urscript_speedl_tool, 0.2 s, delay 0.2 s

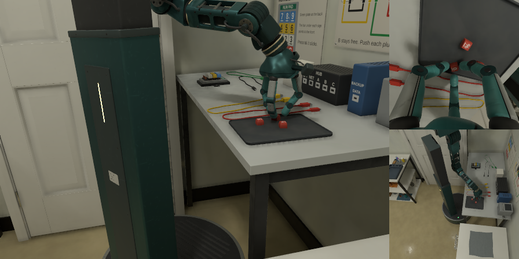R 208 238 742, 0 100 0, -100 0 5, 25, tips 0 -20 153, 19 11 152, -18 10 152. Base. Camera 269, -2 36 93, 100 4 0

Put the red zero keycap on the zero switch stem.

speedl(in_tool([0.000, 0.000, 0.002, 0.00, 0.00, 0.00]), a=5)
rq_move(253)
set_thumb([0.000, 0.012, 0.000])
set_index([-0.015, -0.009, 0.000])
set_middle([0.010, -0.008, 0.000])
set_base([0.000, 0.000, 0.00])
